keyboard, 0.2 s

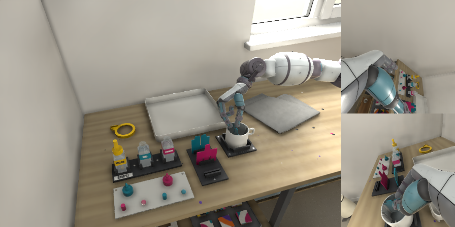R 215 572 691, 6 68 -73, -99 10 2, 0, tips 21 44 153, 24 71 155, 9 55 81. L 214 315 64, -22 18 96, 86 -43 28, 119, tips 21 13 152, 30 -130 154, 6 -130 154. Base. Camera 670, -3 59 80, 100 6 0

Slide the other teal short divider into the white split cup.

R> a4 r14 s2 e5 z9 thumb 0 -7 -1 index 0 7 -1 middle 0 0 7
